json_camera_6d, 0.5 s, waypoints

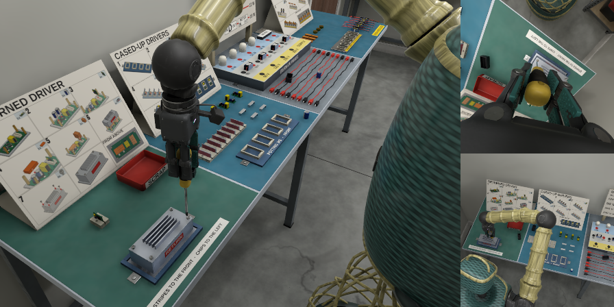R -101 24 774, -3 78 62, -25 60 -76, 31. Base. Camera 726, 3 -78 -62
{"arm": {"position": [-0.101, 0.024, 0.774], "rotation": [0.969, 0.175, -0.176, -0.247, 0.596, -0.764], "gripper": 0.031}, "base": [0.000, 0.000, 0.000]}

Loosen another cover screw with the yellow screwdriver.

{"arm": {"position": [-0.099, 0.025, 0.773], "rotation": [0.253, 0.604, -0.756, -0.967, 0.139, -0.212], "gripper": 0.025}, "base": [0.000, 0.000, 0.000]}
